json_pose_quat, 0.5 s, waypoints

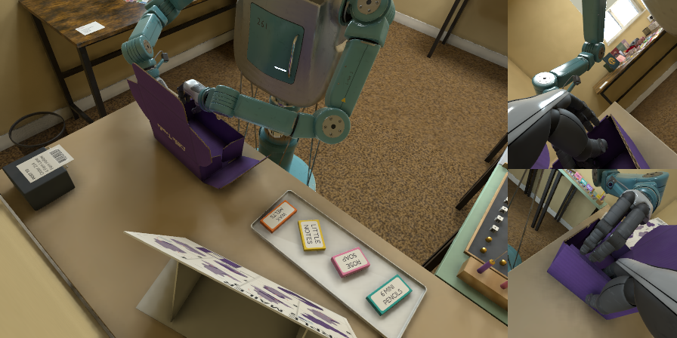R 439 -142 30, 1 1 -100, 12 99 1, 4, tips 15 52 121, 20 71 124, 4 72 124. L 384 -99 85, -4 -42 -91, 6 90 -43, 25, tips 15 -26 124, 21 -66 125, 4 -66 124. Base. Camera 924 573 790, -52 -39 -76, -66 74 8
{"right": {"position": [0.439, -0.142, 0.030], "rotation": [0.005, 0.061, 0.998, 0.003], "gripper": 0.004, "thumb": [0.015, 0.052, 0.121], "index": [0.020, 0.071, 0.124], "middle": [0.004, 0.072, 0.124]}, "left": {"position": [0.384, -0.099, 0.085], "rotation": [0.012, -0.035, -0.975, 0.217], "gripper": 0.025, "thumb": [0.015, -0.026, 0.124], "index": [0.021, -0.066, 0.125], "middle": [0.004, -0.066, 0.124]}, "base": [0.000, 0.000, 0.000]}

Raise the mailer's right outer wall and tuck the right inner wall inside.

{"right": {"position": [0.439, -0.143, 0.024], "rotation": [0.001, 0.060, 0.998, 0.000], "gripper": 0.000, "thumb": [0.018, 0.057, 0.119], "index": [0.020, 0.064, 0.123], "middle": [0.004, 0.070, 0.124]}, "left": {"position": [0.384, -0.096, 0.059], "rotation": [0.011, -0.036, -0.982, 0.188], "gripper": 0.010, "thumb": [0.015, -0.025, 0.124], "index": [0.020, -0.049, 0.120], "middle": [0.003, -0.073, 0.127]}}
